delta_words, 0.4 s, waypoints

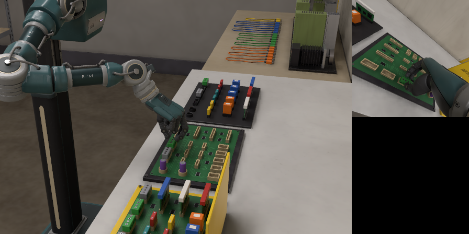R -10 638 1185, 3 100 3, 96 -2 -28, 15, tips 15 31 124, 25 61 126, 8 62 125, -10 43 56, -22 42 51. Base. Camera 697, 0 44 90, 100 0 0

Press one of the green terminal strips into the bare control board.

R right 10 up 8 away 43 tipaway 0 open 24t500488500i499513500m499512500r500499504l500499503 B500500500
